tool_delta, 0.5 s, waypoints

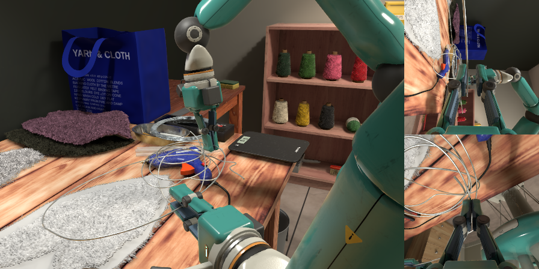R 12 294 676, 14 98 -15, 84 -4 54, 1. L -36 270 416, -52 0 85, 0 -100 0, 14. Camera 446, -1 37 93, 100 2 0

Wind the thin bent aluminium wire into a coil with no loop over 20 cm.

R527503498499503488499 L501500501500500500500
